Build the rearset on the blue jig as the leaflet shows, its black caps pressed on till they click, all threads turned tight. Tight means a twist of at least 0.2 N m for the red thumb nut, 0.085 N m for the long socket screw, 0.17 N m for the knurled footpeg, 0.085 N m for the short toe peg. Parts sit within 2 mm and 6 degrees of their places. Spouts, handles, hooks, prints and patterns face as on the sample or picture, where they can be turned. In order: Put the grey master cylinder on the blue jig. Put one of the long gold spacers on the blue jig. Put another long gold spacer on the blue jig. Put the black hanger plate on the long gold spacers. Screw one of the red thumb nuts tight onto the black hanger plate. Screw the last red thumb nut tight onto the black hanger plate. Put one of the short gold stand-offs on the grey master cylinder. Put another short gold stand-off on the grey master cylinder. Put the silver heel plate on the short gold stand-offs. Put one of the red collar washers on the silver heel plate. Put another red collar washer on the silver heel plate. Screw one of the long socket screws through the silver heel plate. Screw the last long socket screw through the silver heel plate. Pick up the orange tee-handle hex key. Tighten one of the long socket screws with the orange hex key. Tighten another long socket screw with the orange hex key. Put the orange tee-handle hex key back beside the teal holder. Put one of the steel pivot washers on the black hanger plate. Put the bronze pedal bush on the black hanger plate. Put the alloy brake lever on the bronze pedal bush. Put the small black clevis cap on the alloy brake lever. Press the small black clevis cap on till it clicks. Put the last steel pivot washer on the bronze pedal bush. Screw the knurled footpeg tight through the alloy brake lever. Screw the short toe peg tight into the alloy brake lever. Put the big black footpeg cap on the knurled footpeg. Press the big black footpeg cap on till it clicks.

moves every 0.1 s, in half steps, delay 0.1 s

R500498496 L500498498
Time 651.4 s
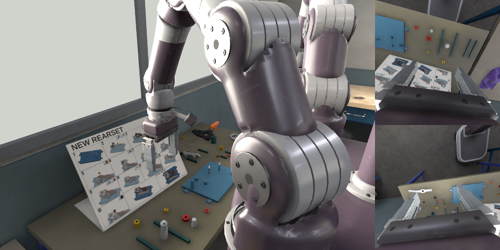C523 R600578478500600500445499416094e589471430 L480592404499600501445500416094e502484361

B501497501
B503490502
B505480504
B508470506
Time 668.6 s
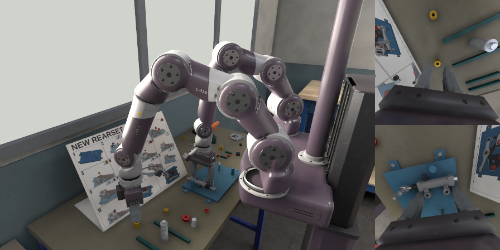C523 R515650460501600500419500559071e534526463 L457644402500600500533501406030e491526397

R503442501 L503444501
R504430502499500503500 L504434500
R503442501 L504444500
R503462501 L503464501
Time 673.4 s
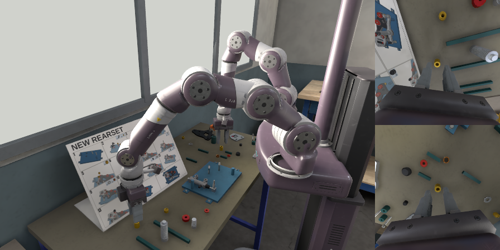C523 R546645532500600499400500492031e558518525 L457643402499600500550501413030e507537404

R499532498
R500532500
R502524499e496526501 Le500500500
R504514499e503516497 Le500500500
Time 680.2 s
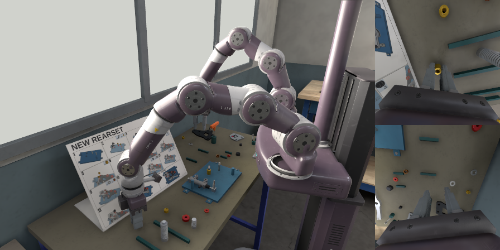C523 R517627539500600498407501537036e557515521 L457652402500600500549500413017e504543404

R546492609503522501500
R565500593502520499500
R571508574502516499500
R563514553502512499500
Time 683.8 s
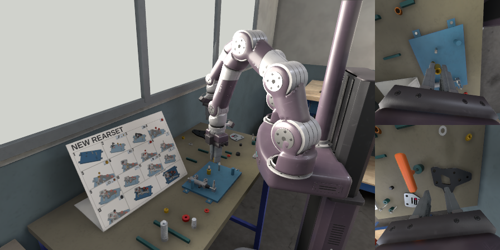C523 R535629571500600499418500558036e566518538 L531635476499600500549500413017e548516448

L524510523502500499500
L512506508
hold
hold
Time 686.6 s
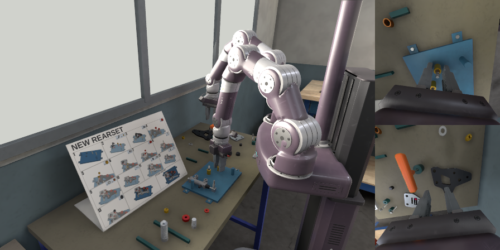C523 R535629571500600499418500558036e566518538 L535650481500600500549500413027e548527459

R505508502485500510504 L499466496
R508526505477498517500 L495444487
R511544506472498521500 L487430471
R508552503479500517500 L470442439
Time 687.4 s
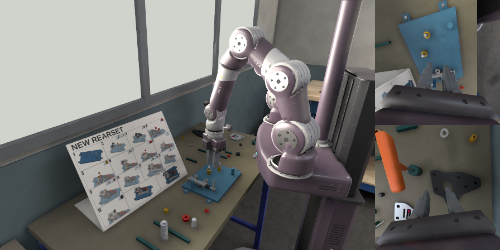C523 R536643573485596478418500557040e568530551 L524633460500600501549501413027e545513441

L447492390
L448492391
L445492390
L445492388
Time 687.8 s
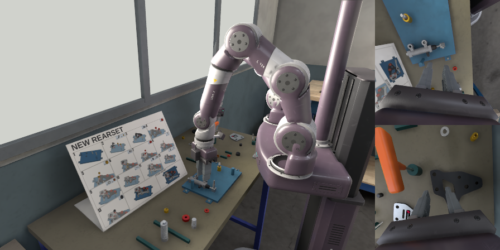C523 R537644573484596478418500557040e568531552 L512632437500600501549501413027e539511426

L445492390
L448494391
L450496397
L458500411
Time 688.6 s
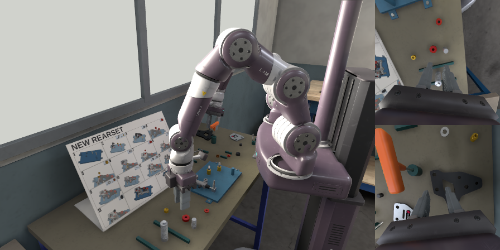C523 R537644573485596478418500557040e568531552 L494631401500600500549500413027e529514403

hold
hold
hold
hold
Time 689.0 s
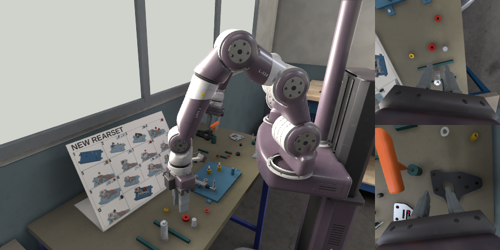C523 R537644573485596478418500557040e568531552 L494632400499600499549500413027e528514403

hold
R501498497
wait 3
R499508498
R499518496498502501500
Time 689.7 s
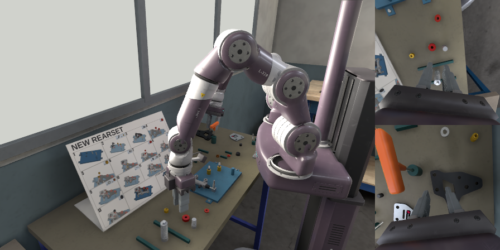C523 R537644573484596478418500557040e568531551 L494632400499600499549500413027e528514403

R499526496
R496530495
R497532493
R496528491
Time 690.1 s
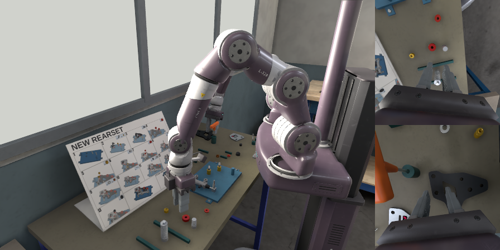C523 R536650572484596477418500558040e566535553 L494632400499600499549500413027e528514403

R497520493
R499510496
hold
hold
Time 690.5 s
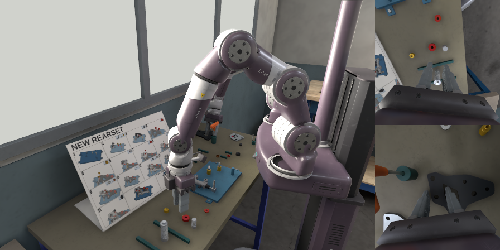C523 R535654571484596477418500558040e565539554 L493632400499600499549500413027e528514403

R501498497500500500460
hold
R502498499
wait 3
R506496504
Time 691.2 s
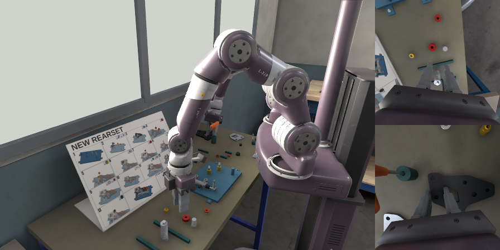C523 R535654571484596477418500558032e565539554 L493632400499600499549500413027e528514403

R511494513
R517494521
R519496523
R515498516502500499500
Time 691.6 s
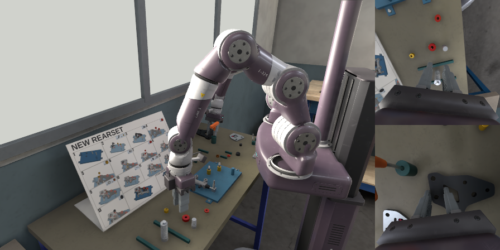C523 R537654574484596477418501558032e566539556 L493632400499600499549500413027e528514403

R507500508502500499510
R503500501500500500508
hold
hold
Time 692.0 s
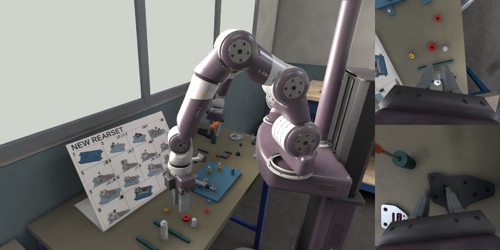C523 R539654576485596477418501558040e568540557 L494632400499600499549500413027e528514403

R502496499
R504484500
R506472504
R506468504
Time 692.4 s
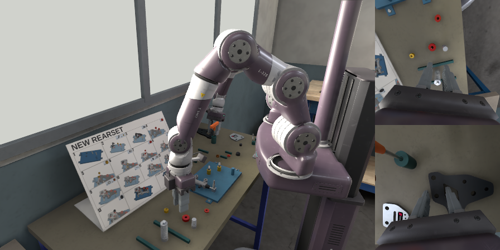C523 R539652576485596477418501558040e568539557 L493632400499600499549500413027e528514403

R506470504502500499500
R503478501507500495500
R499486498514500491497
R497488493522500485500
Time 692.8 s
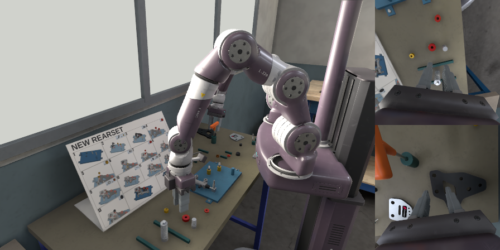C523 R540647577487597481418501558040e569535555 L494632400499600499549500413027e528514403

R499486492529500480500
R498488494523500483500
R498492494515500490500
hold
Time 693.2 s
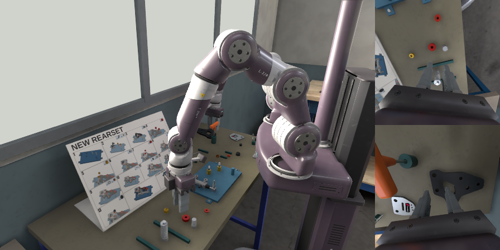C523 R539645576499600498418501558037e564530548 L493632399499600499549500413027e528514403

hold
hold
hold
R500514500500502500500
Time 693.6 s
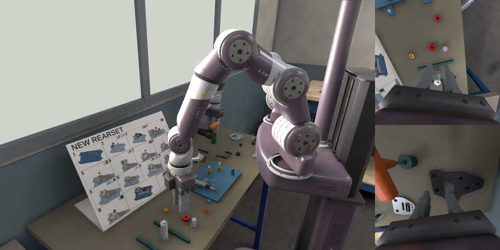C523 R539645576500600499418500558037e564529546 L494632400499600499549500413027e528514403

R500528500
R500538500500502500500
R500540500
R504530499
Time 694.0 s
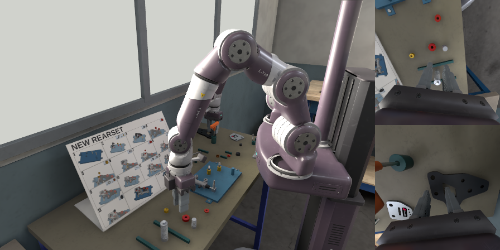C523 R539652576500600499419501559037e562533548 L493632400499600499549500413027e528514403

R502516499
R502506499
hold
hold
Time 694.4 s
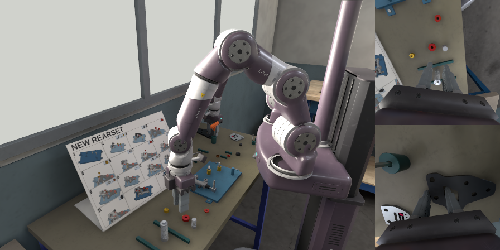C523 R539655576500600499419500559037e561537550 L494632400499600499549500413027e528514403

R501498497500502500463
hold
R502498499500500500500
hold
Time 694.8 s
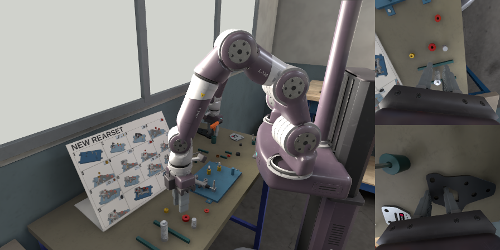C523 R539655576500600499420500560032e561537550 L493632400499600499549500413027e528514403

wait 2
R502480499
R502458499
R500424500
R501394497
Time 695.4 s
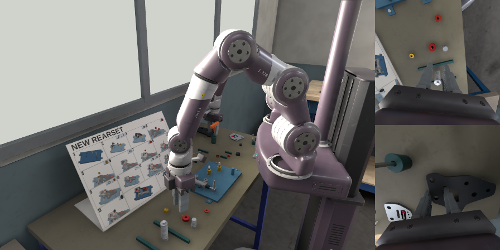C523 R539652576500600499420501559032e562534549 L493632400499600499549500413027e528514403

R500376494500496500500
R499372485500486500500
R492390458500454500500
R488416430500420500500
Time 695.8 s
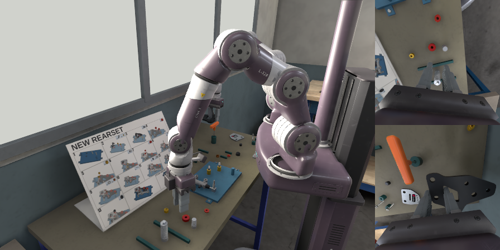C523 R539627575500600500417500556032e569518539 L494632400499600499549500413027e528514403

R485454409500400500500
R484482401499390498500
R483498399499386498500
R483506399498386501500
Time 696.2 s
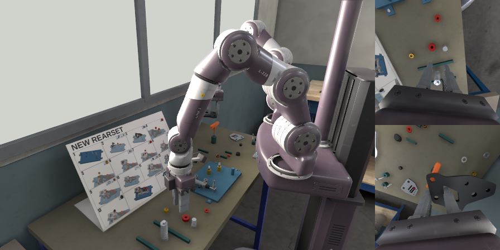C523 R536616558500600500401500490032e571508525 L494632400499600499549500413027e528514403

R483506399496384501500
R483504399498386501500e489488459
R485506399498386501500
R485506399498386501500
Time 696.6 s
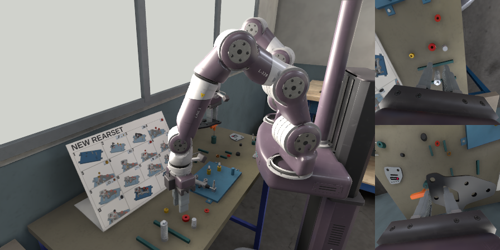C523 R532618536501600500442501418032e570505515 L493632400499600499549500413027e528514403

R483506399498386501500
R485504399496386501500
R485504399496386501500
R483506399496384501500
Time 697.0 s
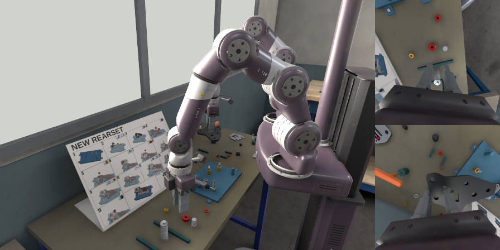C523 R528619515501600501523501403032e568505505 L493632399499600499549500413027e527514403

R483506399497386499500
R483506399497386499500 L503498501
R485504399496386501500
R485504399496386501500
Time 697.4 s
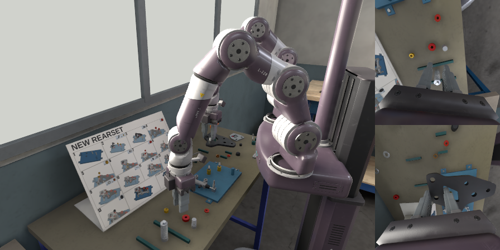C523 R524621494501600501589500454032e564506495 L493632399499600499549500413027e527514403

R486506401497388499500
R483510399497386499500
R484524401496390500500
R487544411497398499500
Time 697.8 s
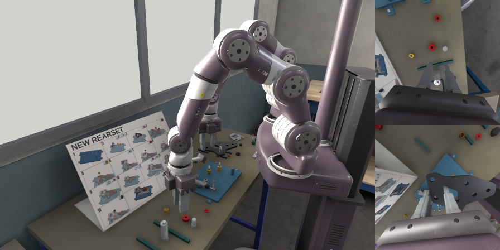C523 R521623472501600501593499536032e561509484 L494632399499600499549500413027e527514403

R492562435498424501500
R496570461498454501500
R500558483498478501500
R502536495
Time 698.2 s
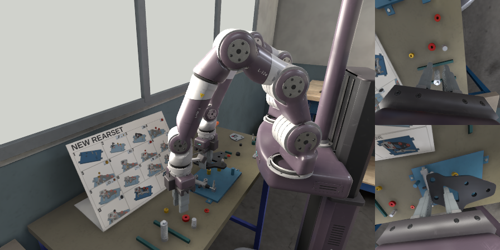C523 R518635458501600500559499580032e553519474 L493632399499600499549500413027e527514403

R502514499
R504502500500498500500
hold
R503498501
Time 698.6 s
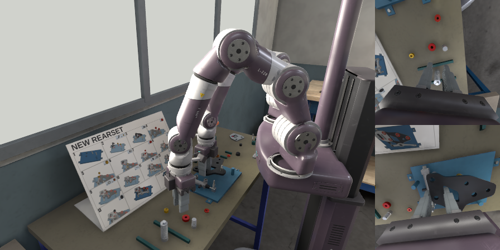C523 R518640457500600500557500582032e550522473 L494632399499600499549500413027e527514403

hold
hold
R503498503
R504498505
hold
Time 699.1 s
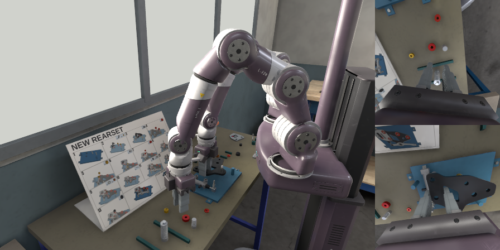C523 R519640457500600500556500583032e550522473 L493632399499600499549500413027e527514403

hold
hold
R503500501
R503504501
R503508501
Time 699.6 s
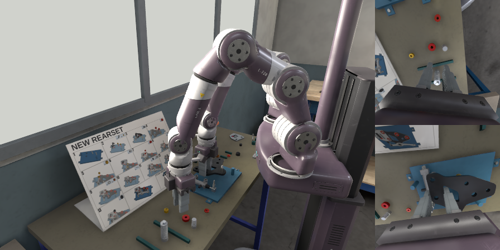C523 R519641457500600500557500583032e550522473 L494632399499600499549500413027e527514403

R503510501
R503508501
R501508502
R501508502
